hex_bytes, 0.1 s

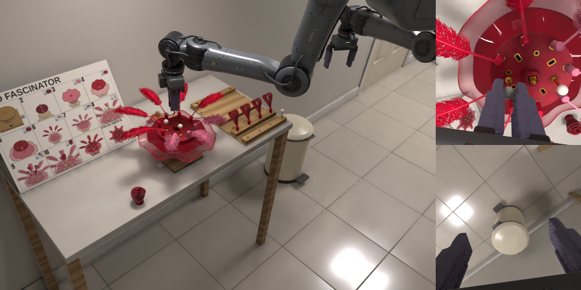R 544 741 1474, 0 100 0, -97 0 -23, 94. L -105 712 1066, 0 100 0, 31 0 -95, 14. Base. Camera 1703, 3 63 77, 100 -5 0

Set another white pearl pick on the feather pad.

80080080080080080000080080384E8128107FEDCC800800800
